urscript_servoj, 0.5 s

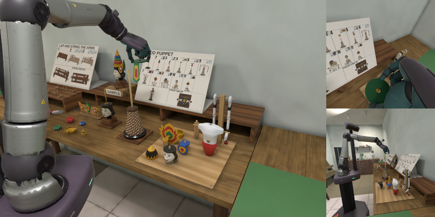R joints -73 15 8 78 -39 61 94, 251 535 381, -1 37 -93, 100 8 2, 32, tips 14 14 124, 15 77 125, 6 45 63, -10 43 56, -22 42 51. Torso joints 586. Base. Camera 446 -421 592, -10 90 -42, 99 9 -4
servoj([-1.2707, 0.2701, 0.1478, 1.3697, -0.6843, 1.0734, 1.6476])
rq_move(169)
set_thumb([0.014, 0.014, 0.124])
set_index([0.015, 0.077, 0.125])
set_middle([0.006, 0.045, 0.063])
set_ring([-0.010, 0.043, 0.056])
set_little([-0.022, 0.042, 0.051])
set_torso([0.586])
set_base([0.000, 0.000, 0.0000])

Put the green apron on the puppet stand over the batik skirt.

servoj([-1.3834, 0.2913, 0.1790, 1.4118, -0.7476, 1.1171, 1.8153])
rq_move(209)
set_thumb([0.015, 0.029, 0.122])
set_index([0.016, 0.062, 0.123])
set_ring([-0.010, 0.044, 0.056])
set_little([-0.021, 0.042, 0.051])
